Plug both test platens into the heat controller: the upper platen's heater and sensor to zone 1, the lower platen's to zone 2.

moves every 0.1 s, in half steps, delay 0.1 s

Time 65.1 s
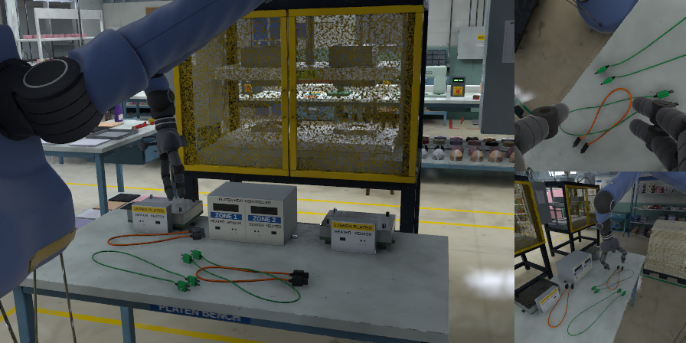C515 R445614629516595472472531591075t500450676i515548678m485548678e502472597

R621552509496518493500e550546466
R621552509496518496500e545546469
R621552509496520496500e539544474
R623552510494520494500
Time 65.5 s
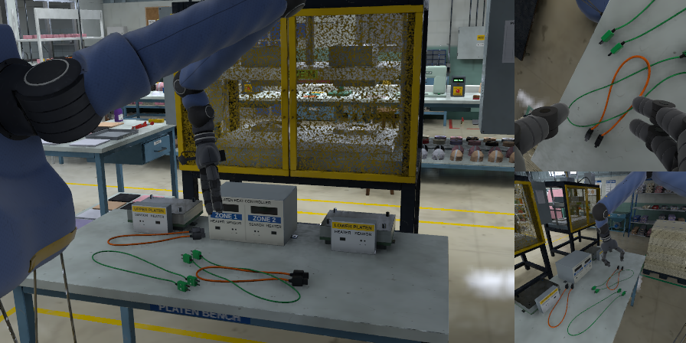C515 R471626630514593466486536592075t500450676i515548678m485548678e513482589

R621552512494518494500e537558478
R621552509494518494500
R621554509496518496500
R619558509496518496500e516550502
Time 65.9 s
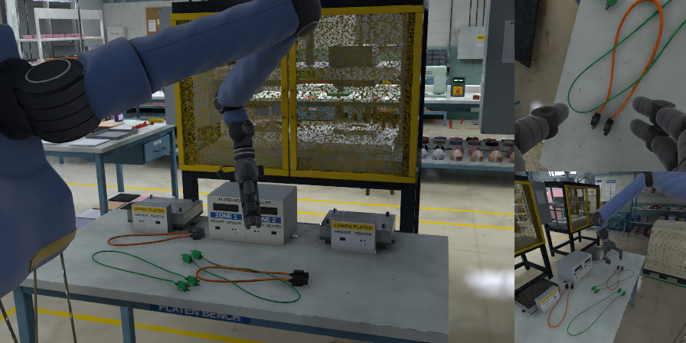C515 R497637632510591460500541591075t500450676i515548678m485548678e520493585

R611568510497516494500e508554514
R592578510499510496500e501560527
R569586509500506497500e501568527
R544574505e505570517
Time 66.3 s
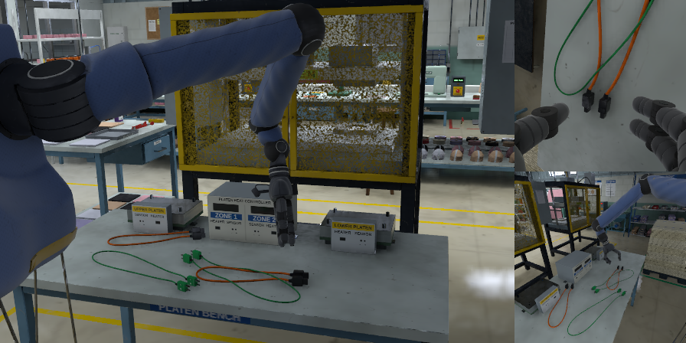C515 R519653633507589456510544589075t500450676i515548678m485548678e523503587

R527554502e511566503
R511526500e510542496
R501506501e504522499
hold
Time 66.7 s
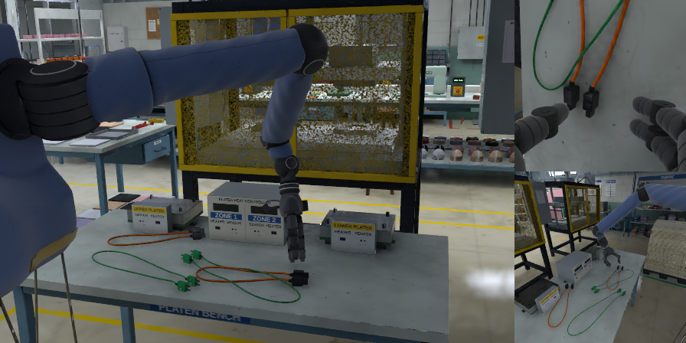C515 R525663634507590456511543590075t500450676i515548678m485548678e524514588

R496496501
hold
hold
R496496498
R496494498
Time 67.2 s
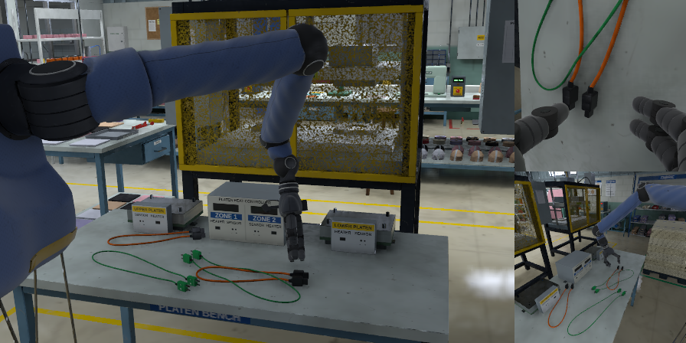C515 R524663634507590456510543590075t500450676i515548678m485548678e525515587

R496494498
hold
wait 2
Ri500486500m500486500
Ri500482498m500482498
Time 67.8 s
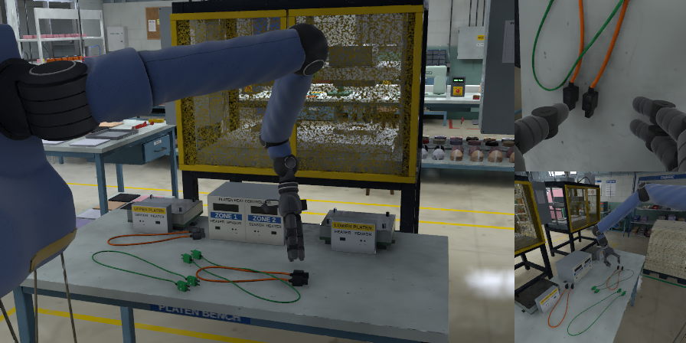C515 R524663634507590457510543590075t500450676i515548678m485548678e525515587

Ri500481497m500481497
Ri500481496m500481496
Ri500482495m500482495
Ri500482494m500482494
